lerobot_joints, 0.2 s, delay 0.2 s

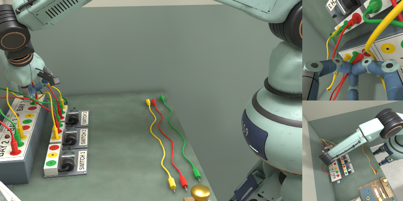R joints 0 54 58 -39 66 -8, 639 -145 114, 0 -57 -82, 90 35 -25, 1, tips 0 -9 133, 6 3 130, -8 6 133. Torso joints 273. Base. Camera 455 749 483, -14 -90 -42, -99 15 0
{"j1.pos": 0.1, "j2.pos": 54.0, "j3.pos": 57.9, "j4.pos": -38.9, "j5.pos": 66.1, "j6.pos": -7.5, "grip.pos": 1, "thumb_x.pos": 0.0, "thumb_y.pos": -8.8, "thumb_z.pos": 132.9, "index_x.pos": 5.5, "index_y.pos": 3.3, "index_z.pos": 130.3, "middle_x.pos": -7.8, "middle_y.pos": 6.1, "middle_z.pos": 132.8, "t1.pos": 272.6, "forward.pos": 0.0, "left.pos": 0.0, "turn_left.pos": 0.0}

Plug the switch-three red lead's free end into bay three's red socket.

{"j1.pos": 0.4, "j2.pos": 54.8, "j3.pos": 57.2, "j4.pos": -39.8, "j5.pos": 64.6, "j6.pos": -5.8, "grip.pos": 0, "thumb_x.pos": 0.0, "thumb_y.pos": -2.8, "thumb_z.pos": 128.9, "index_x.pos": 1.4, "index_y.pos": 0.4, "index_z.pos": 127.2, "middle_x.pos": -0.8, "middle_y.pos": 0.1, "middle_z.pos": 126.8, "t1.pos": 272.5, "forward.pos": -0.1, "left.pos": -0.1, "turn_left.pos": 0.0}
